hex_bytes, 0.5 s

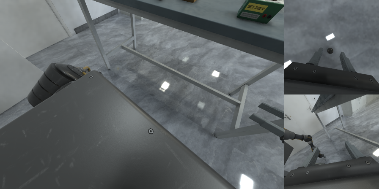R 407 312 111, -54 26 80, 84 20 51, 85. L -231 949 326, -7 94 33, 97 0 23, 56. Head 42 60. Camera 1006, 0 87 50, 100 0 0

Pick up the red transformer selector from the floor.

8008008008008008003A67C57F19288008008007D4800800
